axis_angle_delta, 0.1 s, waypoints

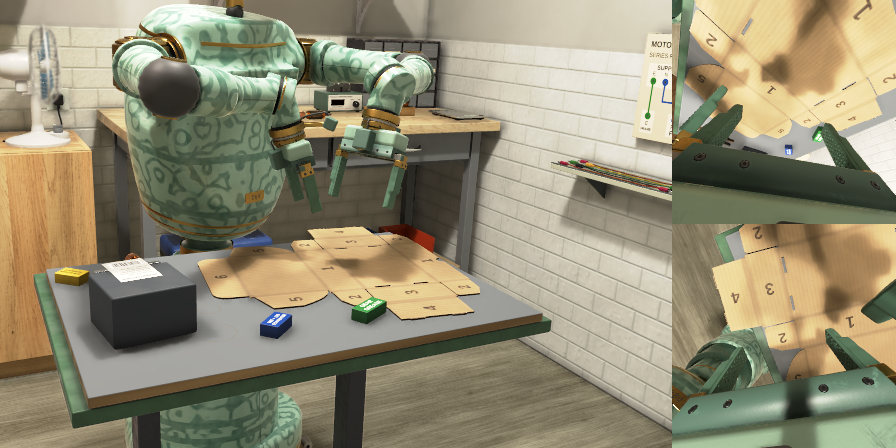R 362 -74 112, 20 20 -96, 83 -56 6, 110. L 511 -104 152, 0 -35 -94, 100 -1 0, 110. Base. Camera 1217 -1135 453, -57 78 -27, 80 60 4

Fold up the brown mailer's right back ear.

right position: -0.1 0.1 -0.2
left position: 0.2 -0.6 -0.6; rotation: -0.49 0.83 0.26 0.3
base: 0.0 0.0 0.0
